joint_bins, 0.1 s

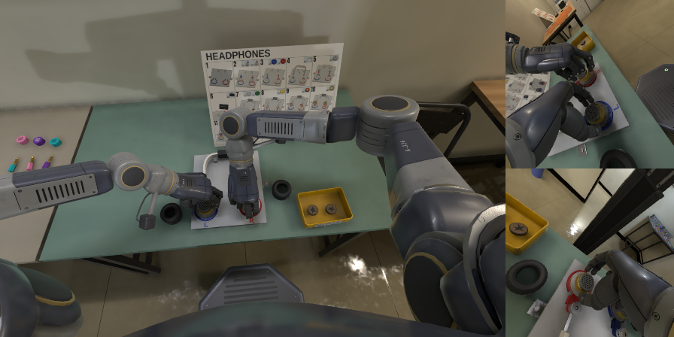R joints 10 70 -100 72 107 -92 -119, 342 -19 849, -1 0 -100, -100 -3 1, 45, tips 15 17 124, 24 77 125, 7 78 125, -10 41 65, -22 39 60. L joints 58 79 -124 109 94 -32 -44, 342 115 849, 0 1 -100, -9 100 1, 46, tips 15 -16 124, 24 -77 125, 6 -77 125, -10 -40 66, -22 -40 59. Torso joints 611. Base. Head -5 60. Camera 100 -4 1455, 50 -5 -87, -9 -100 0

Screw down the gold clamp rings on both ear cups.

120 130 126 126 125 121 112 121 128 128 128 128 128 128 128 128 128 128 128 128 128 128 128 139 117 128 137 79 123 180 122 128 128 128 128 128 128 128 128 128 128 128 128 128 128 128 128 128 128 128 128 128
